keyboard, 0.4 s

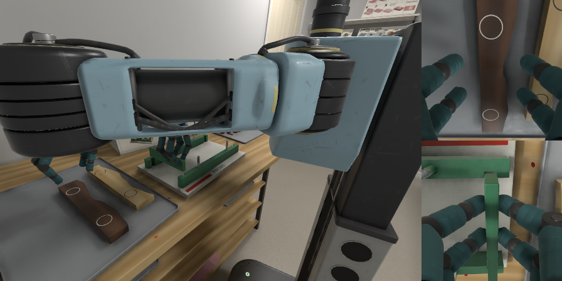R -100 281 513, -2 100 -2, -61 -3 -79, 5, tips 19 -10 130, 19 11 130, -19 11 130, -19 -10 130. L -344 268 410, 0 100 1, 58 -1 81, 51, tips 19 33 131, 19 -34 131, -19 -34 131, -19 34 131. Base. Camera 376, 1 39 92, 100 -4 0

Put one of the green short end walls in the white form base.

R> f6 x5
